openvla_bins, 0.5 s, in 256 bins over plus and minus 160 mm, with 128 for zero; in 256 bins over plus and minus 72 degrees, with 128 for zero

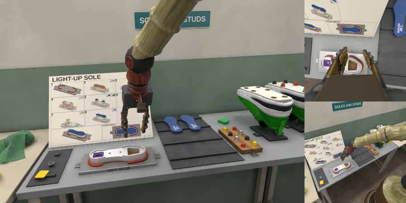R -65 99 733, -11 79 61, 96 -7 26, 54. Base. Camera 1202, -4 -95 -30

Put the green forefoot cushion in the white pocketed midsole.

209 110 173 141 120 125 105 128 128 128
